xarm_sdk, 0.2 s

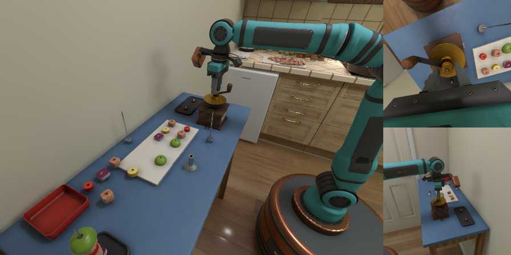R 700 0 167, 0 0 -100, 21 98 0, 37. Camera 572 711 475, 25 -77 -59, -94 -33 3
arm.set_servo_cartesian([700.3, -0.2, 166.7, 179.9, -0.1, 167.7])
arm.set_gripper_position(286)

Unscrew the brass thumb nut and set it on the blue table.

arm.set_servo_cartesian([700.4, -0.5, 166.5, 179.9, -0.2, 131.2])
